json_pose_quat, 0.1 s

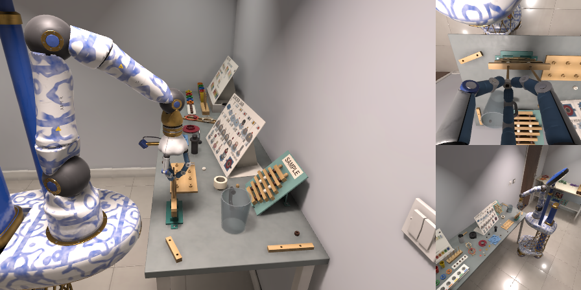R 335 123 186, 0 -1 -100, 49 87 -1, 13, tips 0 -16 145, 11 7 144, -11 7 144. Base. Camera 340 -676 701, 15 88 -45, 99 -14 5
{"arm": {"position": [0.335, 0.123, 0.186], "rotation": [0.002, 0.254, 0.967, -0.004], "gripper": 0.013, "thumb": [0.000, -0.016, 0.145], "index": [0.011, 0.007, 0.144], "middle": [-0.011, 0.007, 0.144]}, "base": [0.000, 0.000, 0.000]}

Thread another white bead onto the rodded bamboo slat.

{"arm": {"position": [0.335, 0.123, 0.183], "gripper": 0.000, "thumb": [0.000, -0.011, 0.143], "index": [0.006, 0.002, 0.141], "middle": [-0.006, 0.004, 0.141]}}
